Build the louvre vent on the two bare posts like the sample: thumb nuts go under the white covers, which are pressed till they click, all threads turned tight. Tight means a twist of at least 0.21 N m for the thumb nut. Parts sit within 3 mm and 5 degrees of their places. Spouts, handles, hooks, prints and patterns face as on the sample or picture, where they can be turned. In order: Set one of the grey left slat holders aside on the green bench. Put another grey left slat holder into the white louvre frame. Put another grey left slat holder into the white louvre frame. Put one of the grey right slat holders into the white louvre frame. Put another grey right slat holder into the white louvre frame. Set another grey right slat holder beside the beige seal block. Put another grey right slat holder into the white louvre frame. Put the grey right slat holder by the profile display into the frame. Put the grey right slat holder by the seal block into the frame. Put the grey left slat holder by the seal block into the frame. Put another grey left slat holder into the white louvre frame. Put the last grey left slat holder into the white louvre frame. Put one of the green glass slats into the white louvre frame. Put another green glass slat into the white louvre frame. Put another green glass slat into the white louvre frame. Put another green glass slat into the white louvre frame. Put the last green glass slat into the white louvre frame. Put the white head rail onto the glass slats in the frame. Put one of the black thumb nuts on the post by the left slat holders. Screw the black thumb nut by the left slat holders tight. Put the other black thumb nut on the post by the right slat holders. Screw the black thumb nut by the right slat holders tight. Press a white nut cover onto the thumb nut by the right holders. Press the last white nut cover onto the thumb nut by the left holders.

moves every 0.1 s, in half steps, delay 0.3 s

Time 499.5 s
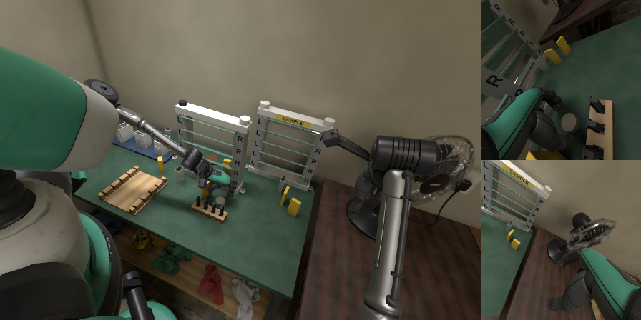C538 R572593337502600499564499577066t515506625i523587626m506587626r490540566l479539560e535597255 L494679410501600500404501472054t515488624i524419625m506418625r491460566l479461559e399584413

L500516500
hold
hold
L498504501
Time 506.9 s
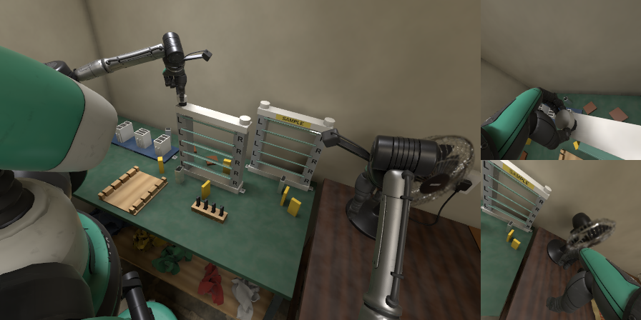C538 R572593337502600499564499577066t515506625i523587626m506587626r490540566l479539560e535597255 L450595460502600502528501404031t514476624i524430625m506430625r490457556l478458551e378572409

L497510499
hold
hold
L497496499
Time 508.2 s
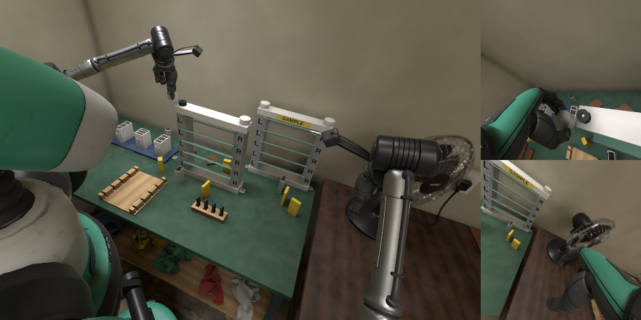C538 R572593337502600499564499577066t515506625i523587626m506587626r490540566l479539560e535597255 L441592457500600501528501404031t515477624i523430625m506431625r490457556l478458551e372573407

Lt502480495m500508497
Li498511497
L510502503502500499500t502481495
L531506508505500496500
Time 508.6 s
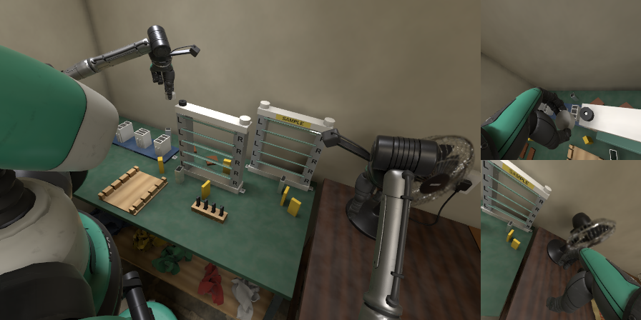C538 R572593337502600499564499577066t515506625i523587626m506587626r490540566l479539560e535597255 L441592456500600501528501404031t515477624i524430625m507431625r490457556l478458551e371574407

L544512510509500495500
L546514509509500495500t502480495
L534514507507500495500t502479494i498512497
L516512503
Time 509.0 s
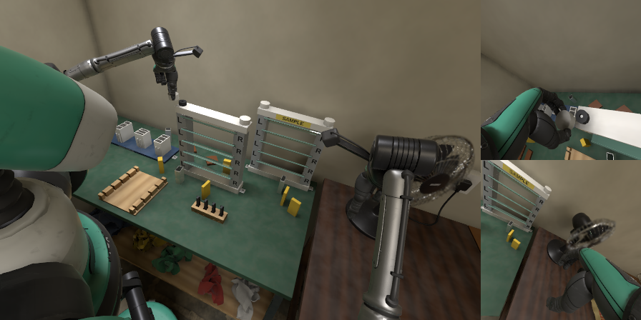C538 R572593337502600499564499577066t515506625i523587626m506587626r490540566l479539560e535597255 L445593458502600503528503404031t515477624i524430625m507431625r490457556l478458551e373573407

L503512501
L498512501t502478494m500509497
L498510501
hold
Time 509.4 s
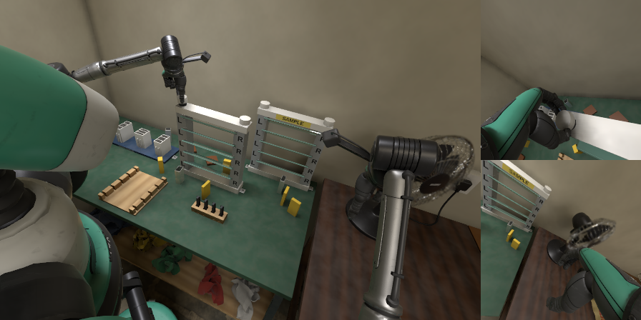C538 R572593337502600499564499577066t515506625i523587626m506587626r490540566l479539560e535597255 L451596459504600507528506404031t515477624i524430625m507431625r490457556l478458551e376573409

hold
hold
hold
Lt503474492i498515496m499511496
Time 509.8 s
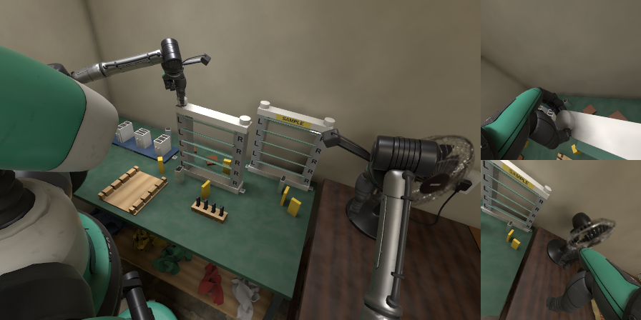C538 R572593337502600499564499577066t515506625i523587626m506587626r490540566l479539560e535597255 L451597459504600507528506404031t515477624i524430625m507431625r490457556l478458551e376573408

L500504500t504464486i497520494m499516494
L500508500t505462485i497521493m499517493
L500512500t505461485i497522493m500518493
L498512501t504462485
L498514501500500500500t503463486i497521493m500517494
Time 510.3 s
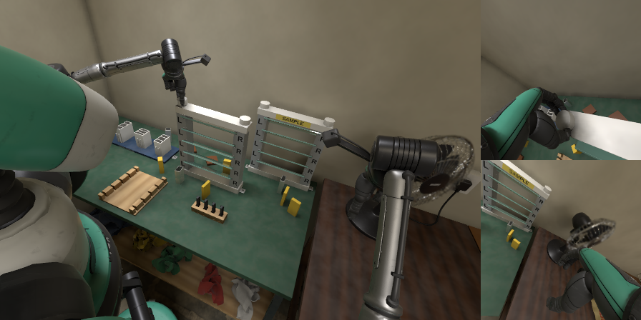C538 R572593337502600499564499577066t515506625i523587626m506587626r490540566l479539560e535597255 L451598459504600507528506404030t515476624i524431625m506431625r490457556l478458551e376573408

L498518501t502465487i497520494m499515495
L498522501t502467488i497519494m499514495
L498526501t502469489
L498528501i498517495
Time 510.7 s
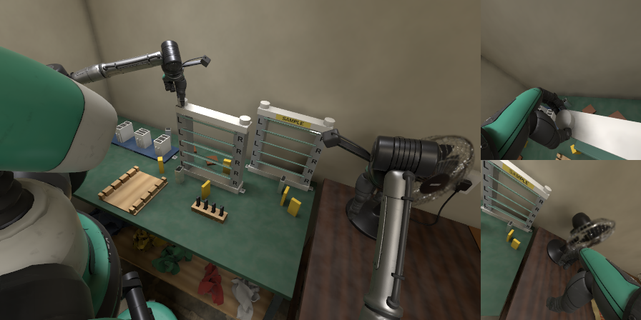C538 R572593337502600499564499577066t515506625i523587626m506587626r490540566l479539560e535597255 L451599459504600508528506404030t516476624i524430625m507431625r490457556l478458551e376574408

L499532503
L499534503t503468489i497518495m499515495
L499536503t503467488i497519495m499516495
L499536503t503466487
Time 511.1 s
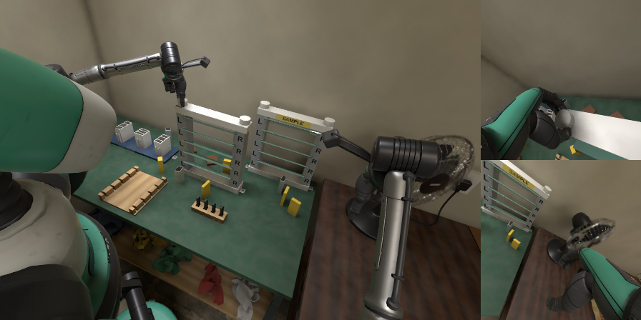C538 R572593336502600499564499577066t515506625i523587626m506587626r490540566l479539560e535597255 L451599459505600509528507404030t516476624i525430625m506431624r490457556l478458551e375574408

hold
hold
L497524503
L497512503
L499502503
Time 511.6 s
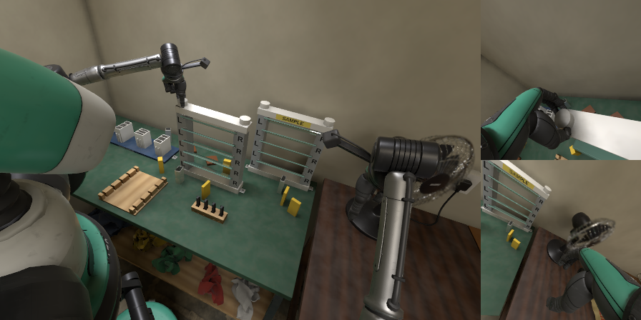C538 R572593336502600500564499577066t515506625i523587626m506587626r490540566l479539560e535597255 L451600459505599509528507404030t516475624i525430626m506431624r490457556l478458551e375574408

L499494503
L499494503t503468489i496518495
Lt502469489i496517495m500514495
Lt502471491i497515496m500513496
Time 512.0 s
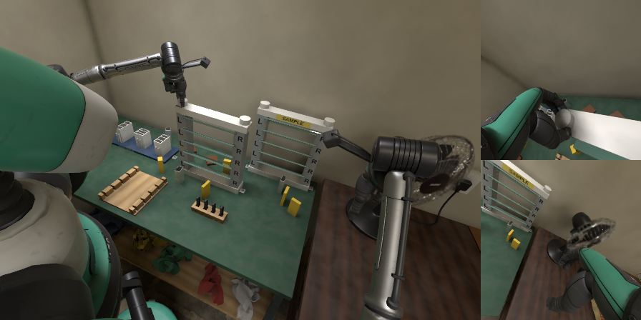C538 R572593337502600499564499577066t515506625i523587626m506587626r490540566l479539560e535597255 L451599459504600508528506404030t516475624i525430626m506431625r490457556l478458551e375574408

Lt502474492i498514496m500511496
Lt501480495i499510498m500508498
Lt500493498i499503499m500503499
L497496499t500500499i499499500m500499500
Lt500501500i499498500
Lt500501500i500498500m500498500
Lt500501500i500498500m500498500
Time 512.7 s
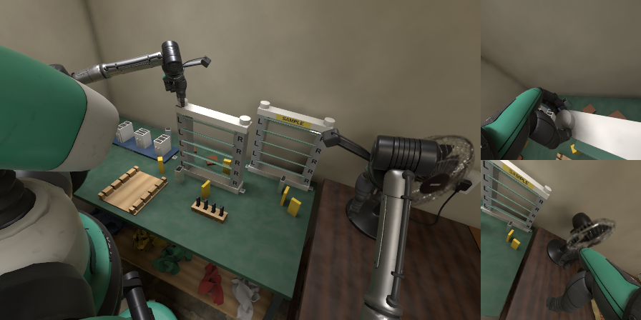C538 R572593337502600499564499577066t515506625i523587626m506587626r490540566l479539560e535597255 L451599459504600507528506404032t516478624i525430626m506432625r490457556l478458551e376574408

Lt500505500i500495500m500494500r500501501l500501501
Lt499509500i500491500m500489500r500500503l500500503
Lt499513500i500487499m500485500r500501504l500501503
Lt500515500i500485499m500483500l501502506
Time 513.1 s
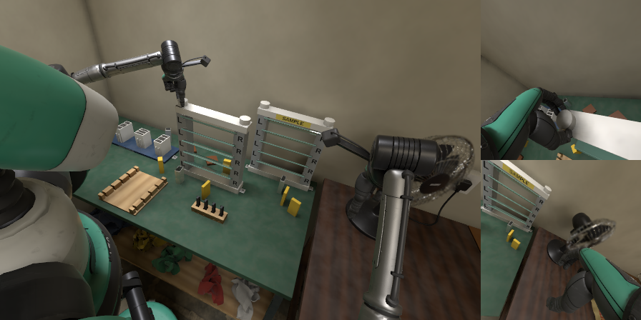C538 R572593337502600499564499577066t515506625i523587626m506587626r490540566l479539560e535597255 L450598459504600507528506404036t516480624i524427626m506429625r490457556l478458551e376574408

Lt500513500i499487500m500486500r500503504
Lm501492500r500502504l500500503
Ll501500502
L500500500r500500502
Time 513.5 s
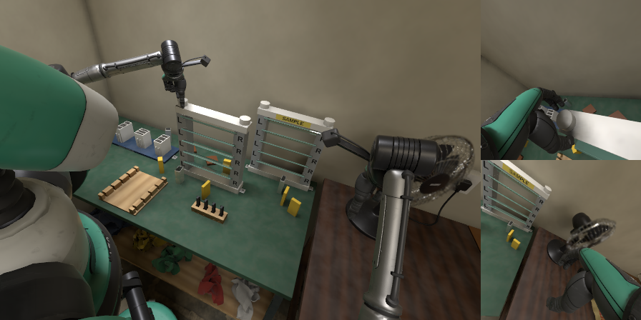C538 R572593337502600499564499577066t515506625i523587626m506587626r490540566l479539560e535597255 L450598459504600507528506404064t515493624i524414625m506413625r490458560l478460555e376574408

L500496500r500500502l501500501
Re500500500 L498470501l500500501e503486501
L492444501r500500502
L468438505
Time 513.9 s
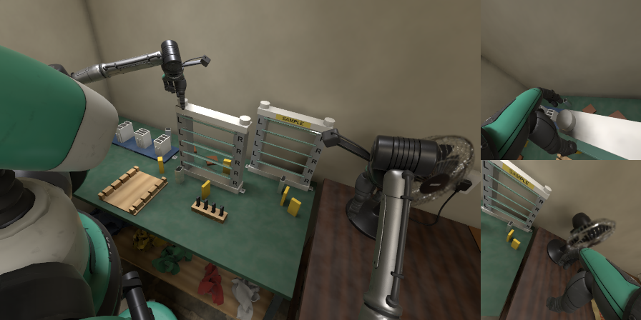C538 R572593337502600499564499577066t515506625i523587626m506587626r490540566l479539560e535597255 L451598459504600507528506404080t515501624i523406626m507406625r490460564l479461559e376574408

L440450511
L416466515
L406478517
L402484518
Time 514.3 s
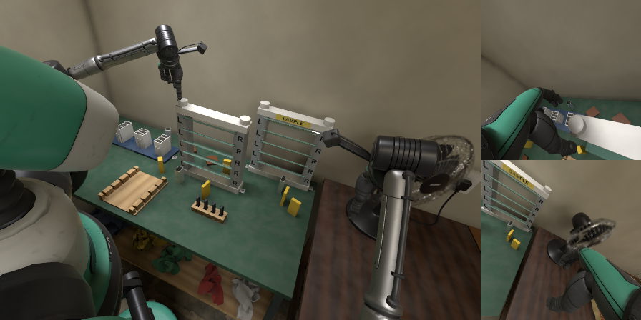C538 R572593337502600499564499577066t515506625i523587626m506587626r490540566l479539560e535597255 L446588460504600507528506404080t515501624i523406626m507406625r490460566l478461560e375571408

L404484517
L406484517
L409484518502500499500
L421488516
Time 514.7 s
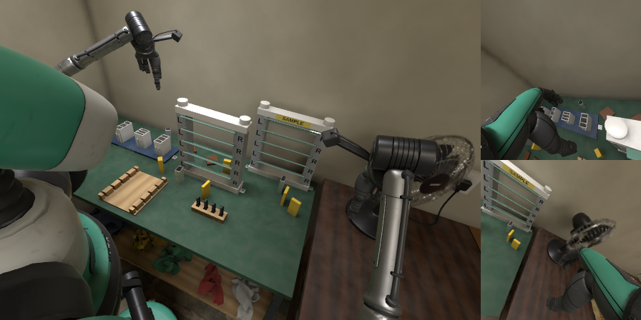C538 R572593337502600499564499577066t515506625i523587626m506587626r490540566l479539560e535597255 L426583463504600507528506404080t515501624i523406626m507406625r490460566l478461560e365576403

L438490512
L466494506
hold
hold
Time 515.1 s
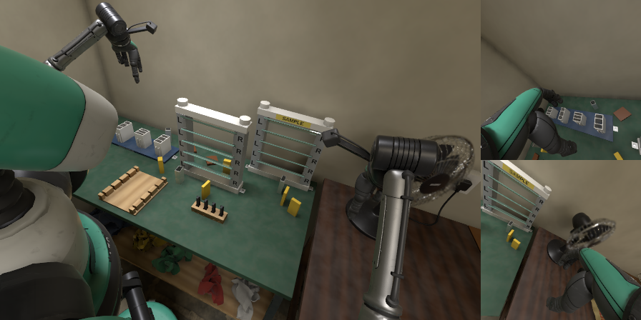C538 R572593337502600499564499577066t515506625i523587626m506587626r490540566l479539560e535597255 L408580467505600508528506404080t515501624i523406626m507406625r490460566l478461560e356581397

hold
hold
hold
hold
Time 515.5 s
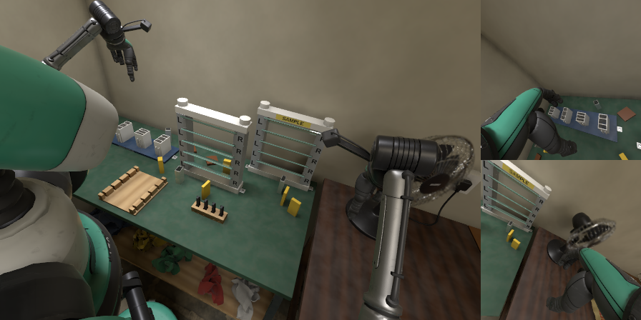C538 R572593337502600499564499577066t515506625i523587626m506587626r490540566l479539560e535597255 L405580467504600508528506404080t515501624i523406626m507406625r490460566l478461560e355581396

hold
hold
hold
hold
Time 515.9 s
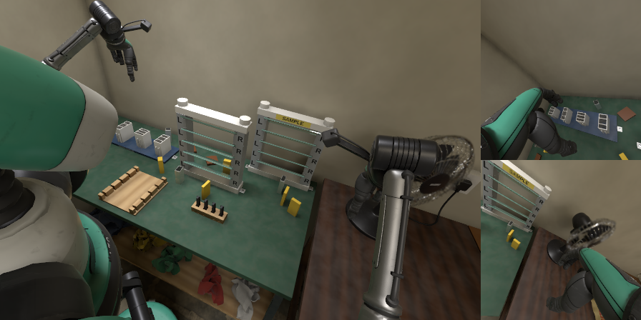C538 R572593337502600499564499577066t515506625i523587626m506587626r490540566l479539560e535597255 L405580467504600508528506404080t515501624i523406626m507406625r490460566l478461560e355581396

hold
hold
hold
hold
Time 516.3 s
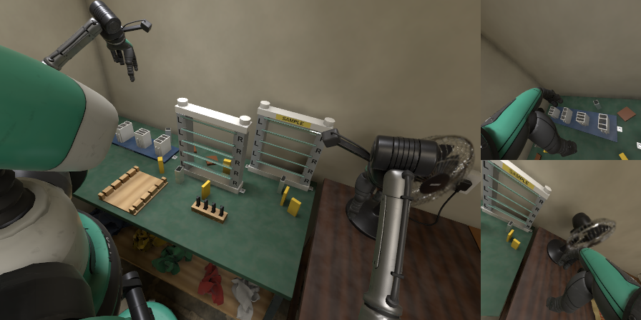C538 R572593337502600499564499577066t515506625i523587626m506587626r490540566l479539560e535597255 L405580467504600508528506404080t515501624i523406626m507406625r490460566l478461560e355581396

done
